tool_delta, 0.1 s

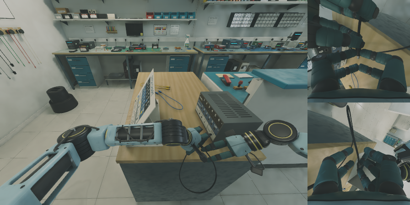R 215 413 209, -75 66 3, -62 -69 -37, 23, tips 19 -20 131, 19 19 131, -19 19 131, -19 -20 131. L 194 420 269, 63 71 32, -64 71 -30, 5, tips 19 10 109, 19 -11 109, -19 -6 107, -19 6 107. Base. Camera 1351, 0 60 80, 100 0 0

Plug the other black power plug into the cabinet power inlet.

R500500500500500500491t500505500i500496500m500496500r500504500 L500500500500500500495t500497498i500505497m500503498r500497498 B500500500
